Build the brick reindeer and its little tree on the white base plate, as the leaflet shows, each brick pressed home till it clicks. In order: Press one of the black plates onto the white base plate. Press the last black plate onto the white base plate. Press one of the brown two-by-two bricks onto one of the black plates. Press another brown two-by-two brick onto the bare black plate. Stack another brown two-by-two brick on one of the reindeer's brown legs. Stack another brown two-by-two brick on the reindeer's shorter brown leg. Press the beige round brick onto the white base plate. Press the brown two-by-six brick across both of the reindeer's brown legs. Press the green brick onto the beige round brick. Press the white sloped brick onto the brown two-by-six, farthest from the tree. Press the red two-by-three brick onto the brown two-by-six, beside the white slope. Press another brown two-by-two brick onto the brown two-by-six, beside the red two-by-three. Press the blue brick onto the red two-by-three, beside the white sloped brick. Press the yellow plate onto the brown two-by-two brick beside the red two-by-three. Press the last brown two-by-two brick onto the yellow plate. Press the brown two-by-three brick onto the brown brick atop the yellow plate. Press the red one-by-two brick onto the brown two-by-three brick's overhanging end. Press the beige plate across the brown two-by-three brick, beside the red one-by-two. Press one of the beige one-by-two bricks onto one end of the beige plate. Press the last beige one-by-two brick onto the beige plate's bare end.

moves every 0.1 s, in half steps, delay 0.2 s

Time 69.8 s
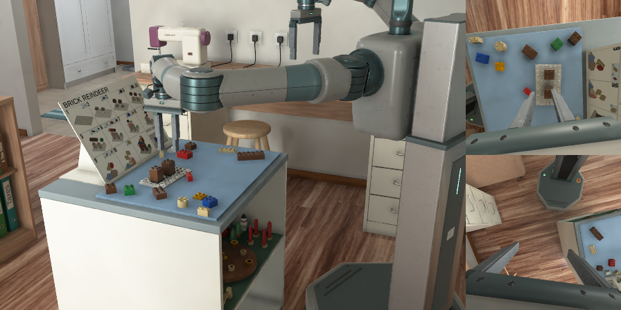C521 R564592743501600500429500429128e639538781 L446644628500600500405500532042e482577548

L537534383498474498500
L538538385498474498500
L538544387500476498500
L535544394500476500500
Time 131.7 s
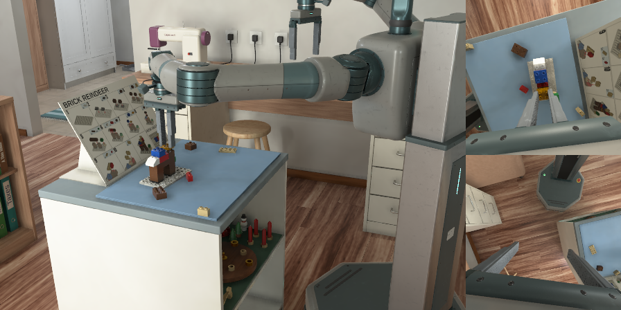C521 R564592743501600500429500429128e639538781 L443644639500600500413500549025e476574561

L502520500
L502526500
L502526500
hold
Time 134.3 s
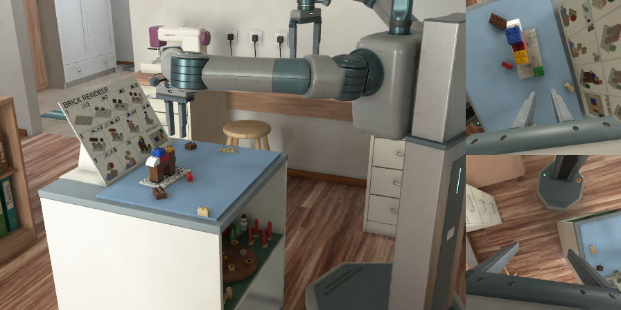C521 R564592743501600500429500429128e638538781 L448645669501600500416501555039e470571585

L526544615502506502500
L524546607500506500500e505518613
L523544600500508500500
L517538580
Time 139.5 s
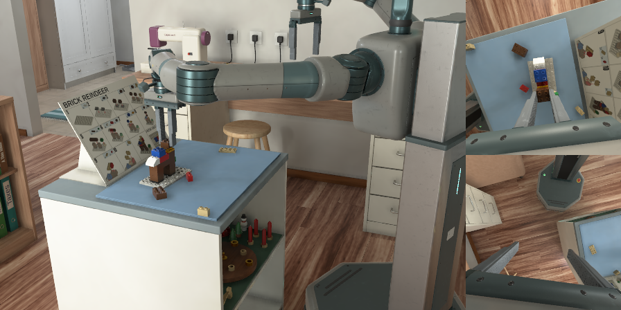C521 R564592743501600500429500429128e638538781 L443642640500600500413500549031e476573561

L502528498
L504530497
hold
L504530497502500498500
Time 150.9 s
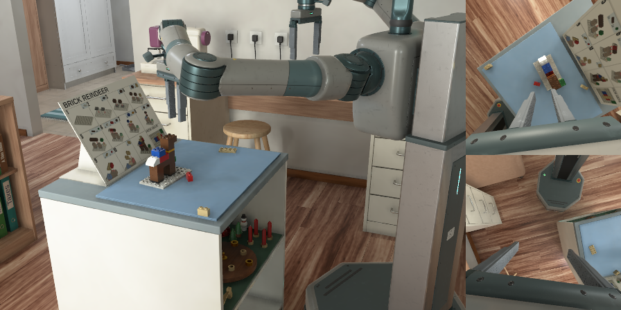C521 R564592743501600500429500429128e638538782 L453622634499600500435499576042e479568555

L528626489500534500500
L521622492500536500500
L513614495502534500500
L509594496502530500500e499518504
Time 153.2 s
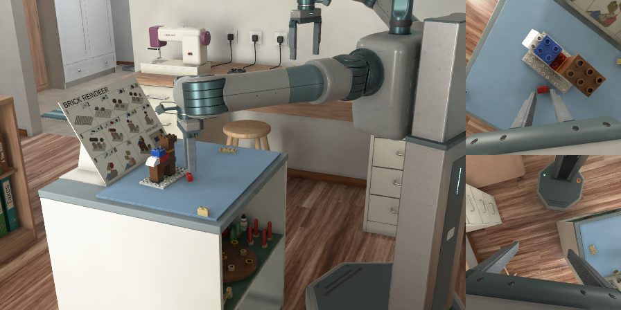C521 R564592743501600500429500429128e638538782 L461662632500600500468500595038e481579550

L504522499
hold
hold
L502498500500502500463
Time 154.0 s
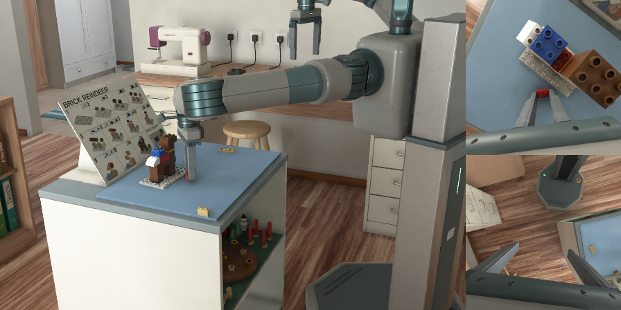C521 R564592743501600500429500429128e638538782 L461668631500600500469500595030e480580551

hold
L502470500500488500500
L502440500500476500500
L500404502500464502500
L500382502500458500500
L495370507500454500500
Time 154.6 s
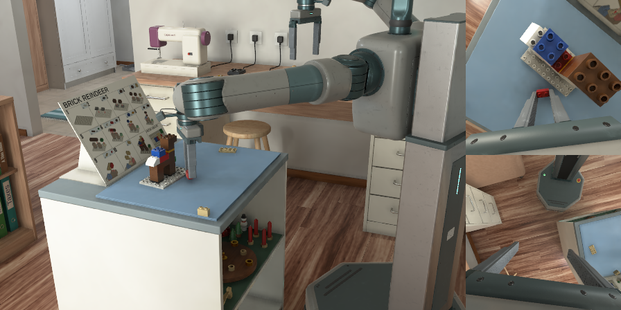C521 R564592743501600500429500429128e638538782 L461664631500600500464500593031e481580550

L490366510500454500500e495462515
L479368520500454500500
L467378531498452500500
L454408547498452498500
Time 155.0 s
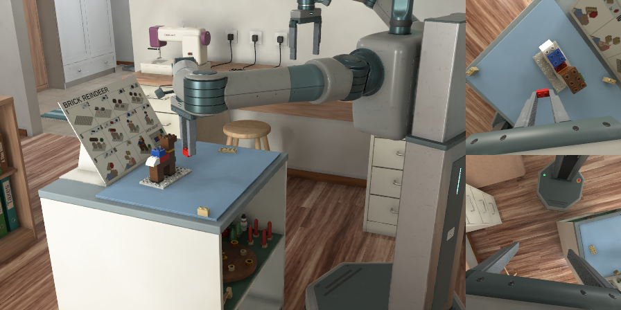C521 R564592743501600500429500429128e638538782 L460644632500600501441499581031e481576549

L441444556498454498500
L445484553500460500500
L457512541500466502500
L476524523501478504500
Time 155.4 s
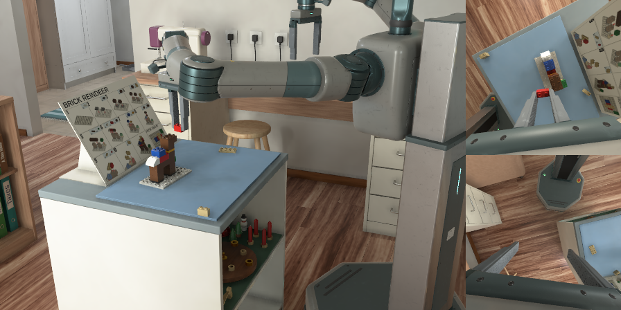C521 R564592743501600500429500429128e638538781 L453627639501600500421501562031e478569558

L490522512
hold
L502504502
hold
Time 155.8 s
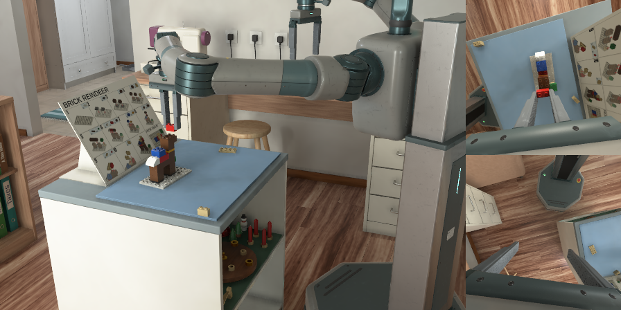C521 R564592743501600500429500429128e638538781 L447630644500600500413500549031e475569564

hold
hold
L501502504
L499506506
L501508506
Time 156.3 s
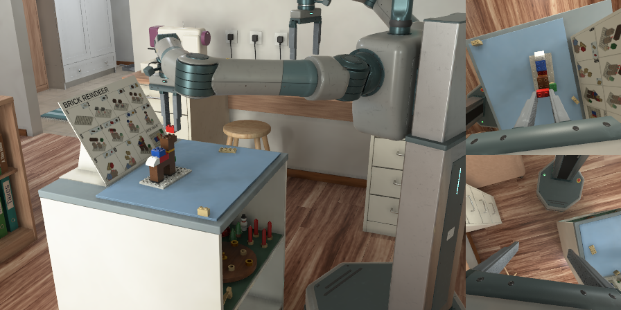C521 R564592743501600500429500429128e638538781 L447631645500600500413500549031e475569564

L501506504
L502506502
L504508499
L504510499
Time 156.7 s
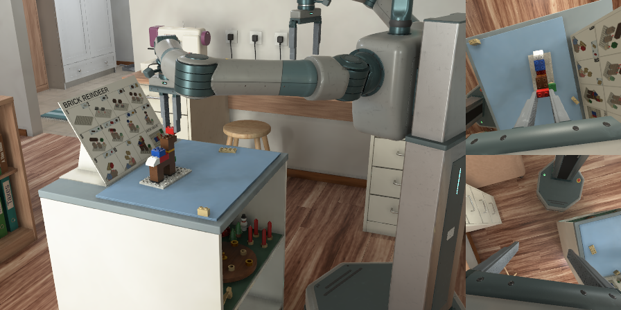C521 R564592743501600500429500429128e638538781 L446633645500600500413500549031e475570565

L504510499
hold
hold
hold
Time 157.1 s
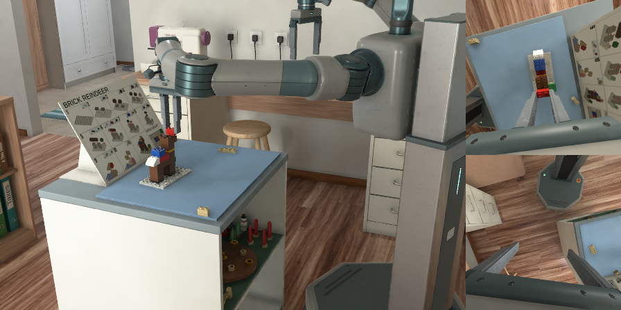C521 R564592743500600500429500429128e638538781 L446633646499600500413499549031e475570565

L502512498
L502514498
hold
hold
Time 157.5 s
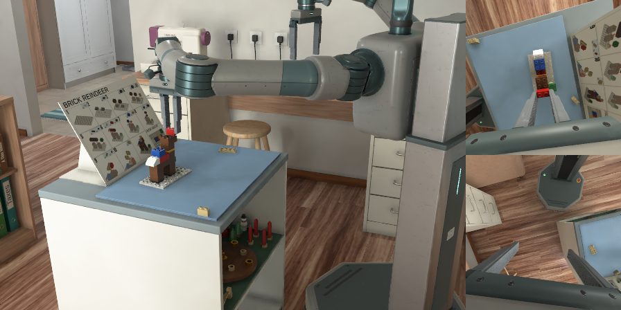C521 R564592743500600500429500429128e638538781 L446634646500600500413499549031e475570565

hold
L501508496
L501502496
L501490496
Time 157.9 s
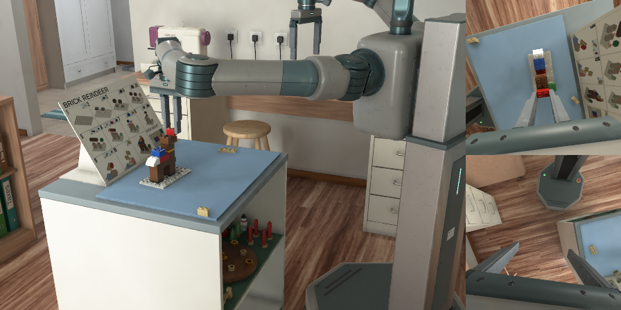C521 R564592743500600500429500429128e638538781 L446634646500600500413500549031e475570565

L501482496
hold
hold
hold
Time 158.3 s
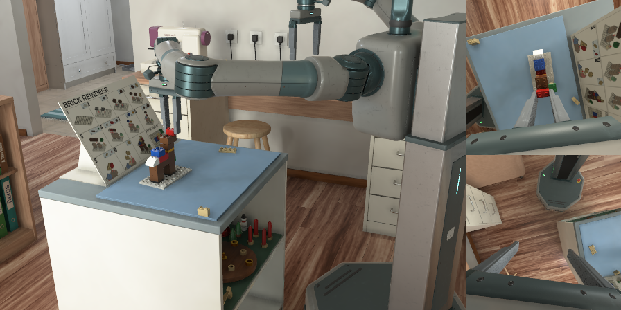C521 R564592743501600500429500429128e638538781 L446633645500600500413500549031e475570565

hold
hold
L505498503498500500500
L505502507496500503500e495490517
L508504509494500503500
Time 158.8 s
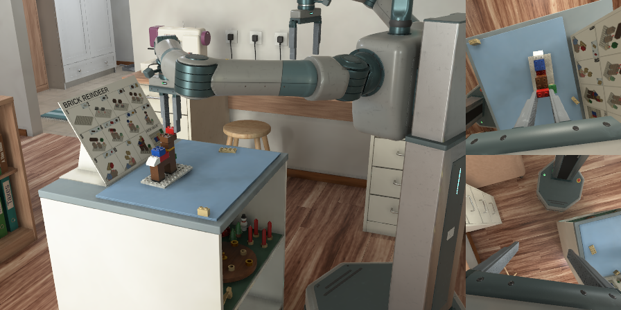C521 R564592743501600500429500429128e638538781 L446633645500600500413500549031e475570565

L508506509493500503500
L507506507494500503500
L505504505494500503500
hold
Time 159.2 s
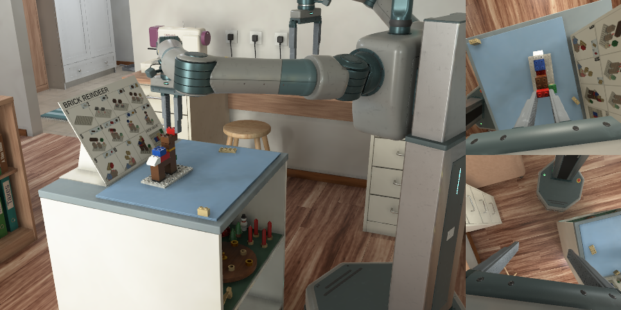C521 R564592743501600500429500429128e638538782 L447634647498600497413500549031e474568568

L502500502498500502514
hold
hold
hold
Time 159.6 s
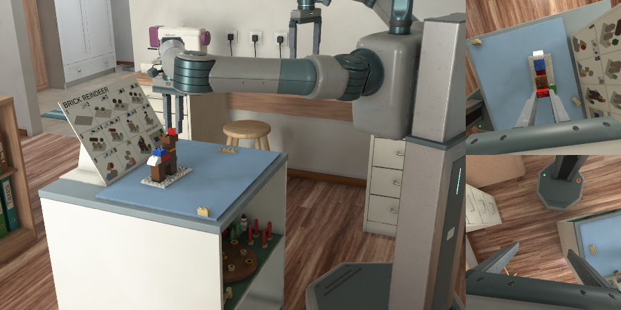C521 R564592743501600500429500429128e638538782 L447635647497600495413500549045e474568569

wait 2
L497490486506500497500
L489484474511500494500
L481482461
L478486457
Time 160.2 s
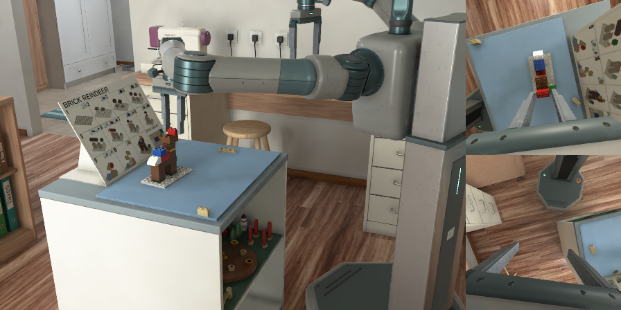C521 R564592743501600500429500429128e638538782 L447634647497600495413500549045e474569568

L486492468
hold
L499496496500500500500
hold
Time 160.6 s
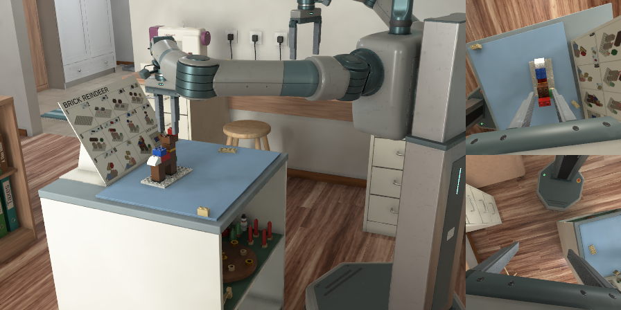C521 R564592743501600500429500429128e638538782 L443632640500600500413500549045e476570561

hold
hold
L504500499500500500463
hold
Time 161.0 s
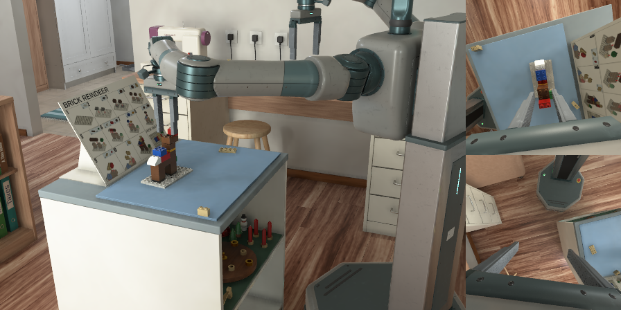C521 R564592743501600500429500429128e638538782 L443632640500600500413500549045e476570561

L502504500
L502506500
L502512500
L502516500
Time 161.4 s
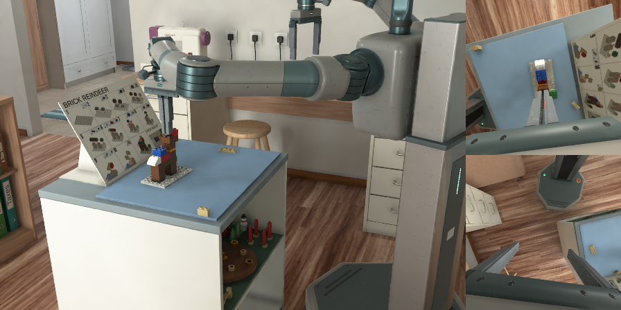C521 R564592743501600500429500429128e638538782 L443633640500600500413500549005e476570561

L504520499
L502520498
L504522499
L504524499
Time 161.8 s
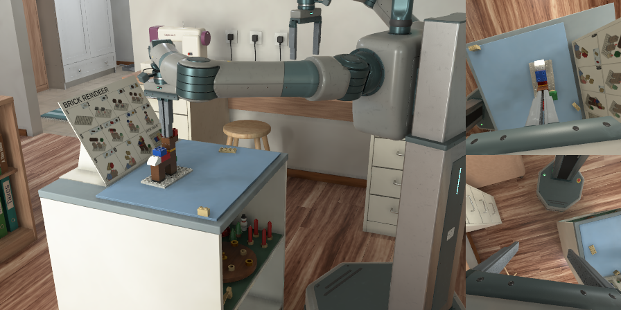C521 R564592743500600500429500429128e638538782 L443635640499600500413499549005e476571561

hold
hold
L502510500
L502494500
L502480498
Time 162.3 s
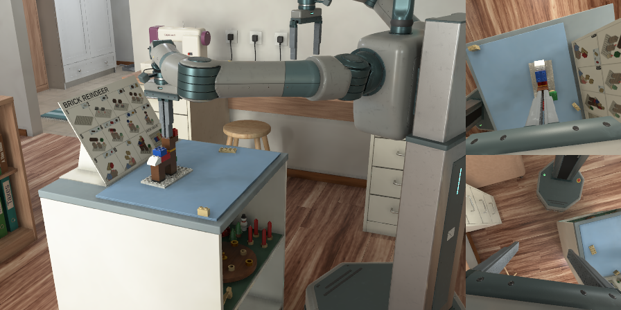C521 R564592743500600500429500429128e638538782 L443635640499600500413499549005e476571561

L502466498
L503446495
L504436497e501478504
L504450497e501480504
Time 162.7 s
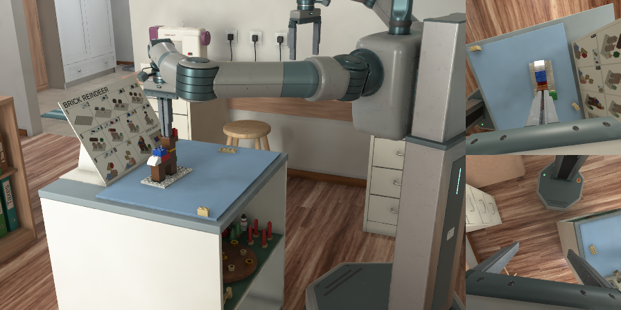C521 R564592743501600500429500429128e638538781 L443633640500600500413500549005e476571561

hold
hold
hold
hold
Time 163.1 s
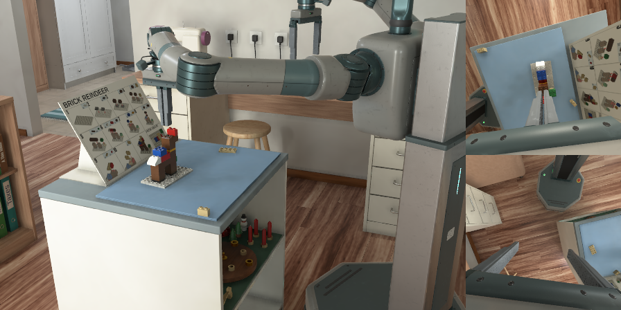C521 R564592743501600500429500429128e638538782 L443625639500600500413500549005e476568561

hold
L514502522
L523510538
L526516542
L520520529
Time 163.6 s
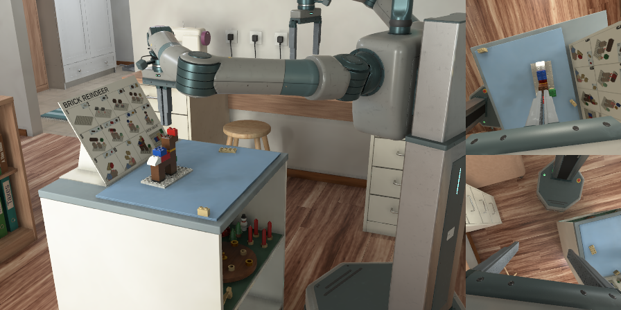C521 R564592743501600500429500429128e638538782 L443625640500600500413500549005e476568562

L511520514
L505518503
L502516500
L502512500
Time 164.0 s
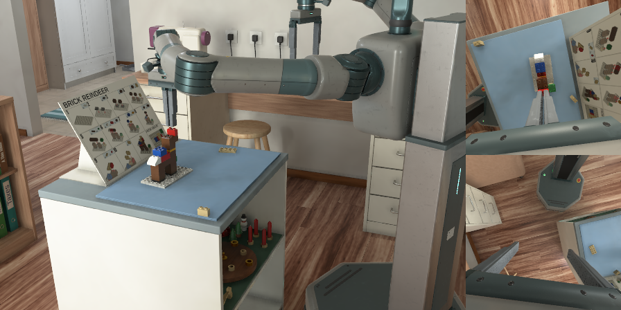C521 R564592743501600500429500429128e638538782 L446629645500600500413500549005e475568565

hold
hold
hold
L502498500
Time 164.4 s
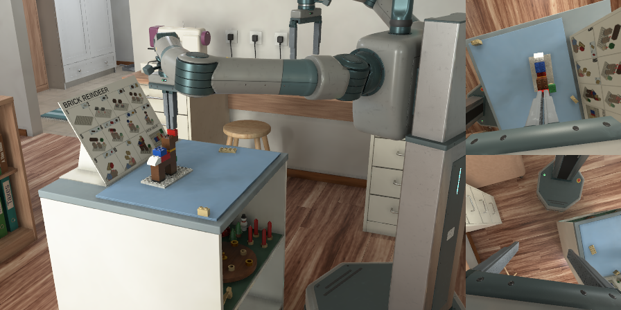C521 R564592743500600500429500429128e638538782 L446630645500600500413500549005e475569565

L502488500
L502472500
L504458501
L504462501
hold
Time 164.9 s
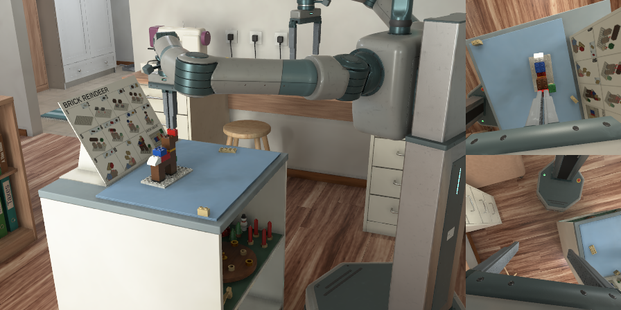C521 R564592743501600500429500429128e638538781 L446628646500600500413500549005e475568566

hold
hold
hold
hold
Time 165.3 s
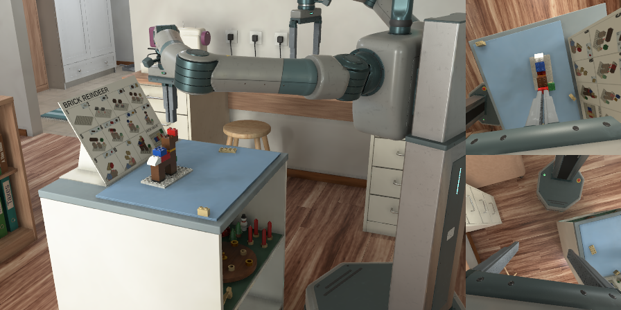C521 R564592743501600500429500429128e638538782 L446625646500600500413500549005e475567566

L519500517500496500500
L537506536500492500500e493492526
L558520560500488500500e488492543
L569536577500486500500e484494558
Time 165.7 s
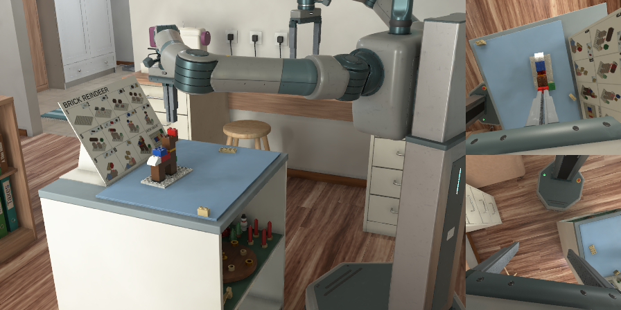C521 R564592743501600500429500429128e638538782 L447625647500600500412500548005e475567566

L577548585500484500500
L579556587500484500500
L581560585500484500500
L581560585502484500500
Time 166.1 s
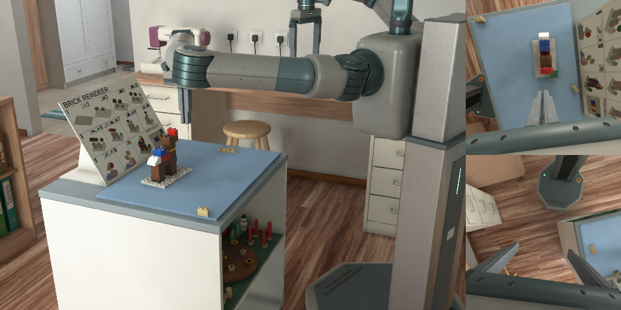C521 R564592743501600500429500429128e638538782 L458631660500600500409500540005e472566574

L579562585502484500500e486514590
L577562585502484500540e489514592
L577564583502484500540e492520599
L576564581502484500540e496522596
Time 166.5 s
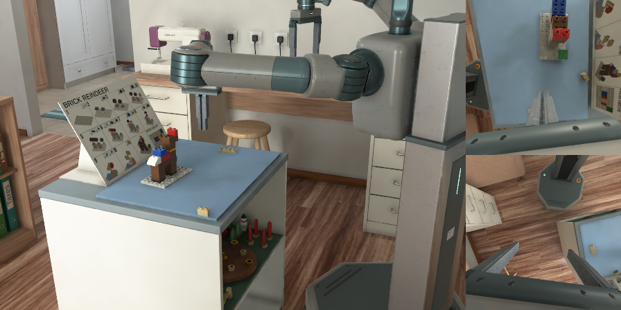C521 R564592743501600500429500429128e638538781 L471642674500600499405500531005e470568587

L573564578502484500526
L566560571502484500500
L554552559502486500500
L541542543500488500500
